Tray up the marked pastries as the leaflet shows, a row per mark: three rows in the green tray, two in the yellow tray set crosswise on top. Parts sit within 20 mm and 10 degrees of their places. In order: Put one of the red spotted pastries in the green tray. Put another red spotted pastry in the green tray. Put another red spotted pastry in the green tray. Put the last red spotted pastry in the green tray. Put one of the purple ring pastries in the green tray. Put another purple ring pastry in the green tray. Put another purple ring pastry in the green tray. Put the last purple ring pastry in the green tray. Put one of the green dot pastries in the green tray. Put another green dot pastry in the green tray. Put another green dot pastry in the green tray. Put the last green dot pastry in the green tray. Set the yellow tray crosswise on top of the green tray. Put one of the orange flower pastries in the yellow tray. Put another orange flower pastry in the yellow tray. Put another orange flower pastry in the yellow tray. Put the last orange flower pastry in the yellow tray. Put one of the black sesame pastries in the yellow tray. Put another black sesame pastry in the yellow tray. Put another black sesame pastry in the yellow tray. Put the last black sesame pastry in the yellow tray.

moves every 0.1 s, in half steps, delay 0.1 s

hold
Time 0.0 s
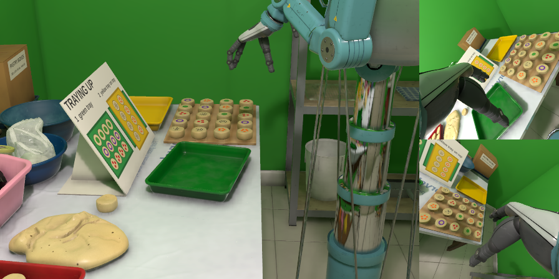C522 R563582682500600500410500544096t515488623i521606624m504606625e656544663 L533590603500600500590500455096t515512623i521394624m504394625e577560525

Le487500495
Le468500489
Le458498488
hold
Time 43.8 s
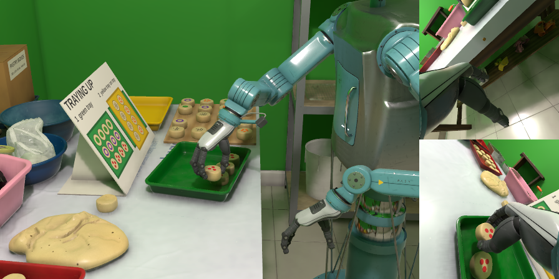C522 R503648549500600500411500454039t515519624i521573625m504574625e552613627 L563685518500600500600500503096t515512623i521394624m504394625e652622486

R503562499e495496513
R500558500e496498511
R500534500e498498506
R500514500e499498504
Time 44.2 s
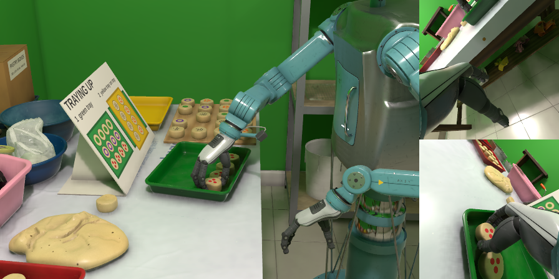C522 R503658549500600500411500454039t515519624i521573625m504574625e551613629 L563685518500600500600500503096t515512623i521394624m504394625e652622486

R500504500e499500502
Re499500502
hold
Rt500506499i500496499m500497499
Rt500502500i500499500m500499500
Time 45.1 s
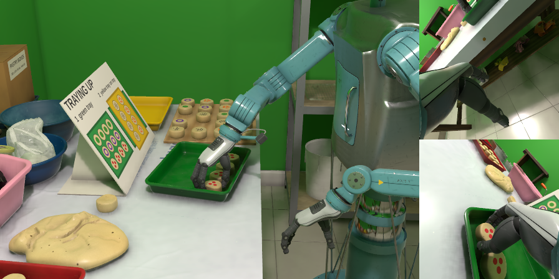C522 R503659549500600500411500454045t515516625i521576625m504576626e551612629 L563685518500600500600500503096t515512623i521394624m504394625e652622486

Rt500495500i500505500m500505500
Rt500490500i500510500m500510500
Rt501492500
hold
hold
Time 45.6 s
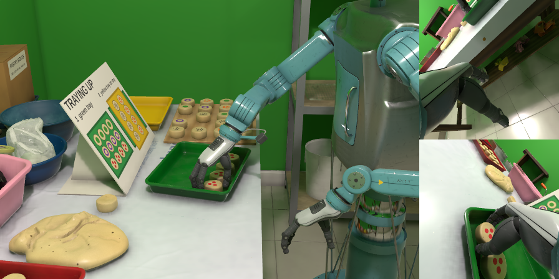C522 R503659549500600500411500454064t515507625i521586625m504586626e551612629 L563685518500600500600500503096t515512623i521394624m504394625e652622486

hold
R500496500
R500476500
R501448503500502500500
R504422514500510500500
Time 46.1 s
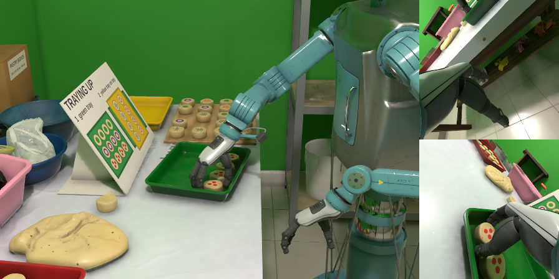C522 R503653549500600500411500454064t515507625i521586625m504586625e550611629 L563685518500600500600500503096t515512623i521394624m504394625e652622486

R507410530500518500500
R514424558500524500500
R522448584500528500500e495500558
R526474602503532499500e506510570
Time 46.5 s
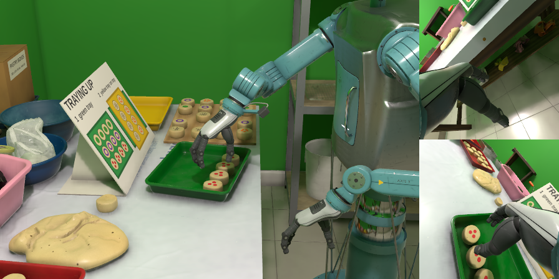C522 R506638558499600499406499467064t515507625i521586625m504586625e548609637 L563685517500600500600500503096t515512623i521394624m504394625e652622486

R527492607503532499500e516516571
R529500607501534498500e521520573
R528502609501534498500
R528502609503534499500
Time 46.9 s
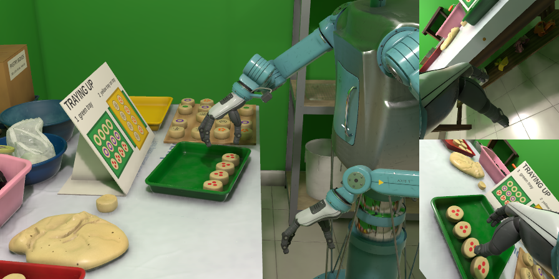C522 R512636583499600499400499493064t515507625i521586625m504586625e552613653 L563685518500600500600500503096t515512623i521394624m504394625e652622486

R528502609503536499500
R529502607501538498500
R529504607501536498500e538502568
R528504609503536499500e539494572
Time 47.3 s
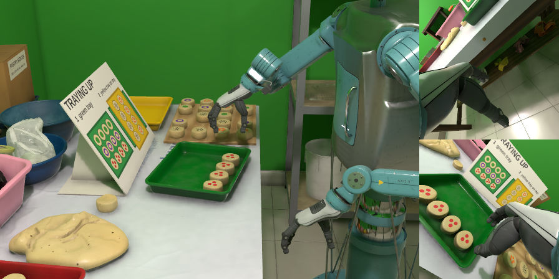C522 R518636606499600499402500519064t515507625i521586625m504586625e560615667 L563685518500600500600500503096t515512623i521394624m504394625e652622486

R528502609503536499500e531474583
R529502607501536498500e529456588
R526502608501534498500e538454587
R529504607503532499500e551464579
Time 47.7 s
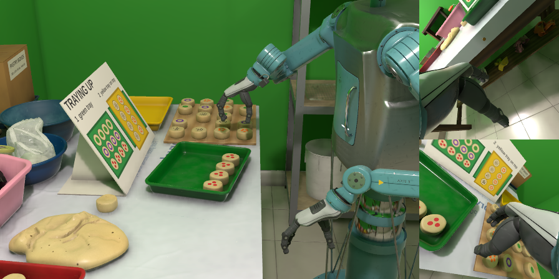C522 R524636629500600499410500544064t515507625i521586625m504586625e568608686 L563685518500600500600500503096t515512623i521394624m504394625e652622486

R529510607503532499500e561468574
R527518605500532500500e569462570
R525528600500530500500
R521540579500524500500
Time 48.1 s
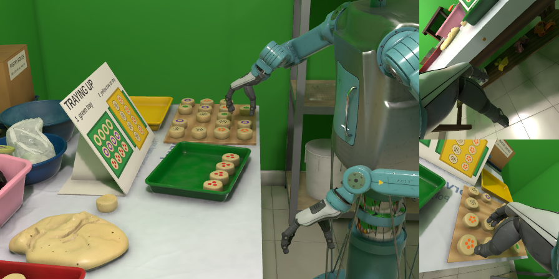C522 R529639649500600500421500561064t515507625i521586625m504586625e582600701 L563685518500600500600500503096t515512623i521394624m504394625e652622486

R515550556500518500500
R508544532503510499500
R504530514503504499500
R501516503
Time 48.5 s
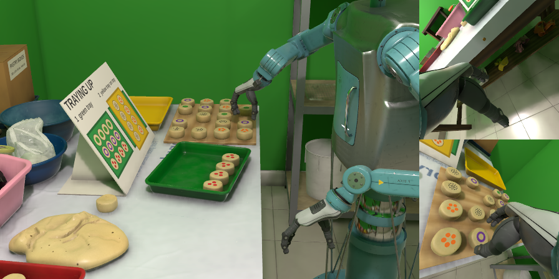C522 R532648660500600500428500570064t515507625i521586625m504586625e588598704 L563685518500600500600500503096t515512623i521394624m504394625e652622486

hold
hold
hold
R499522497t500498500i500503500m500503500
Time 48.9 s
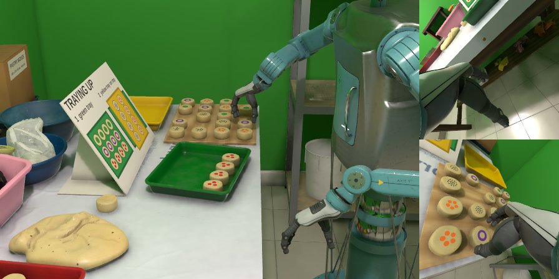C522 R532650660500600501429500570064t515507625i521586625m504586625e588598704 L563685518500600500600500503096t515512623i521394624m504394625e652622486

R499542497
R500538500
R500522500
R500510500
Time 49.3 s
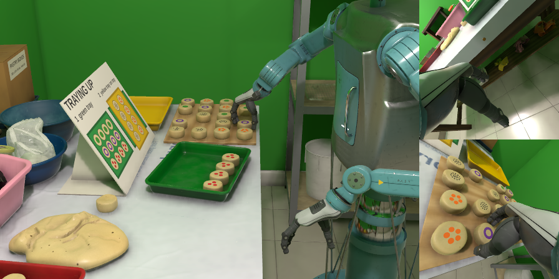C522 R532657659500600501429500570068t515505625i521589625m504589625e589601703 L563685518500600500600500503096t515512623i521394624m504394625e652622486

hold
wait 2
Rt500505500i500494500m500494500
Rt500510500i500489500m500489500
Rt500511500i500488500m500488500
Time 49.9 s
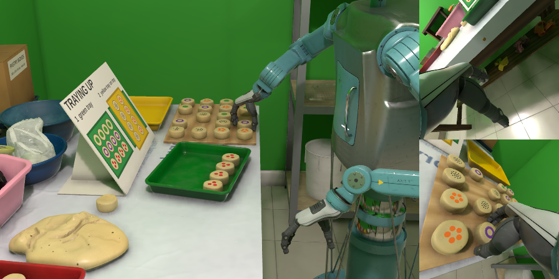C522 R532657659500600501429500570058t515510625i521583625m504583626e589601703 L563685518500600500600500503096t515512623i521394624m504394625e652622486

Rt500510500i500488500m500488500
Rt500498500i500498500m500491500
Rt500503499m500501499
Rt500509499i500498499m500502499
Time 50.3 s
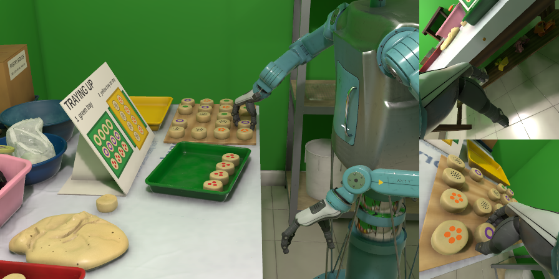C522 R532657659500600501429500570049t515512625i521577626m504575626e589601703 L563685518500600500600500503096t515512623i521394624m504394625e652622486

Rt500511499i500496499
R500486500t500510499i500493499m500496499
R499460497i500492499m500494499
R493444485499490502500t501508499
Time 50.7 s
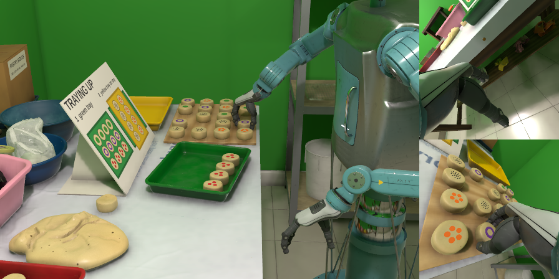C522 R532655659500600500429500570046t515516624i521577625m504577625e589600703 L563685518500600500600500503096t515512623i521394624m504394625e652622486

R483444463500476500500
R474458447500466500500t501509499e465502486
R469478436500462500500e462512476
R468492434500462500500e465518473
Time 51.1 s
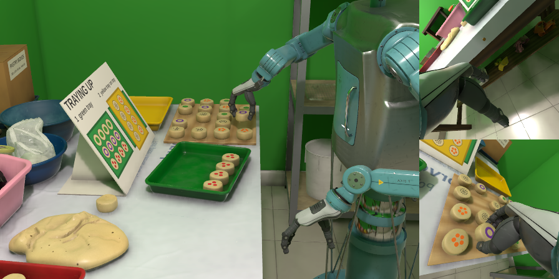C522 R528645651500600500417499555043t515516624i521575625m504575625e583601701 L563685518500600500600500503096t515512623i521394624m504394625e652622486

R470498435500462500500t501509499i499493499e467518474
R471500437500462500500
R470500439498462499500
R472498440498462499500
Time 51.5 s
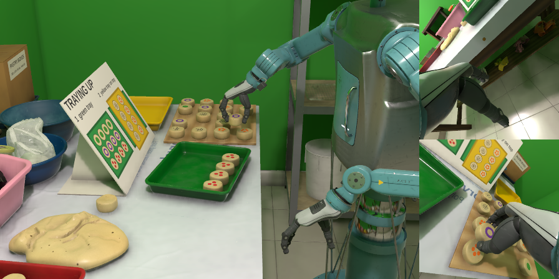C522 R521644637500600501405500530042t515517624i521574625m504574625e575604695 L563685518500600500600500503096t515512623i521394624m504394625e652622486

R472498440500462500500
R472500440499462502500
R472500440497462501500
R472500440498462499500
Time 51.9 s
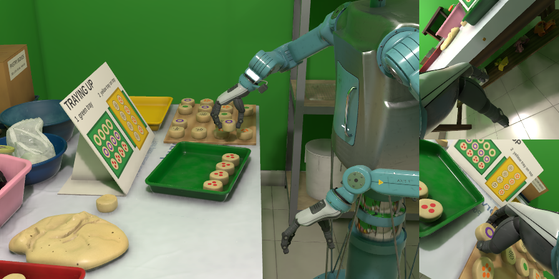C522 R515644624500600500400500502041t515518624i521574625m504574625e569606689 L563685518500600500600500503096t515512623i521394624m504394625e652622486

R470500439500462500500t501509499i500493499m500497500
R469502436499462502500e466496469
R468502432499462502500
R470504433500464500500
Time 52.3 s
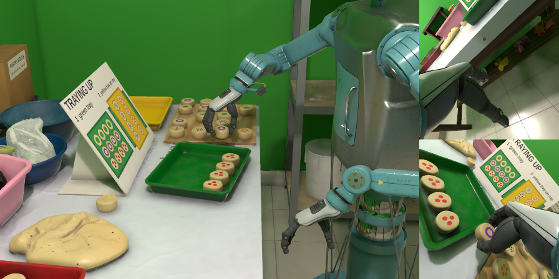C522 R508645608500600500405500470040t515518624i521573625m504573625e562606682 L563685518500600500600500503096t515512623i521394624m504394625e652622486

R471508437498468499500
R475510451498476499500
R484510467
R493510483
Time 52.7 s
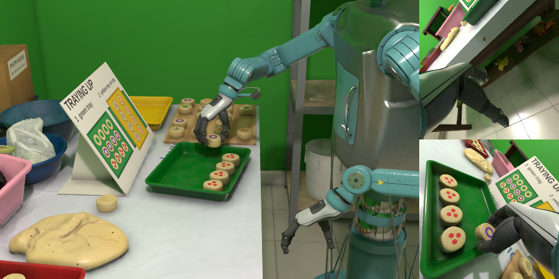C522 R503647597501600500411501454040t515518624i521573625m504573625e556606674 L563685518500600500600500503096t515512623i521394624m504394625e652622486

R498506493499500502500
hold
hold
R500532500
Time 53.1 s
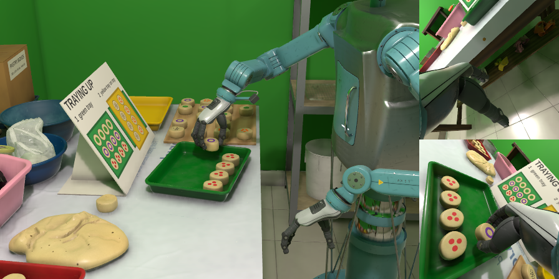C522 R503647596500600500411500454040t515518624i521573625m504573625e556607673 L563685518500600500600500503096t515512623i521394624m504394625e652622486

R500562500
R500558500
R500534500
hold
